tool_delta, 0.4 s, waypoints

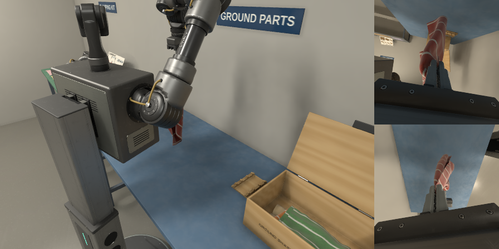R -36 270 1047, 2 100 9, -60 8 -79, 2. L -156 544 1154, 61 37 -70, 76 -2 65, 3. Base. Camera 803, -1 49 87, 100 1 0

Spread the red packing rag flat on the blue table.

R489496491503505502498 L503499512498496497517
